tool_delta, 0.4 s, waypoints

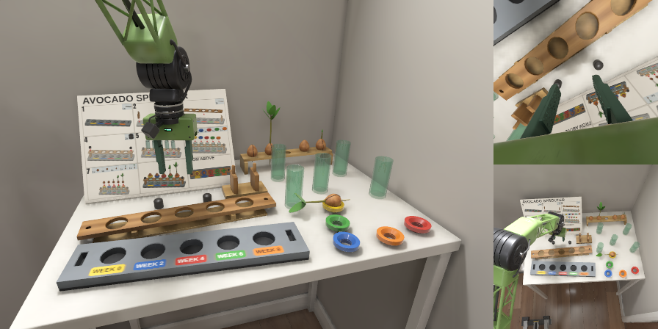R -177 294 637, 0 100 0, -100 0 4, 57. Base. Camera 402, 0 40 92, 100 1 0

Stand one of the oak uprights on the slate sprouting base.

R425362490500500467479 B500500500
